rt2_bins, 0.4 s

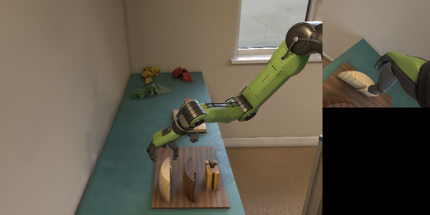R 473 -418 936, -12 -17 -98, 82 -58 0, 58, tips 15 10 125, 24 83 125, 7 84 125, -10 40 66. Base. Camera 910 276 1547, -47 -76 -44, -84 55 -4

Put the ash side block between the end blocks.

0 128 129 124 128 128 128 100 128 128 128 128 128 128 128 128 128 128 128 128 128 128 128
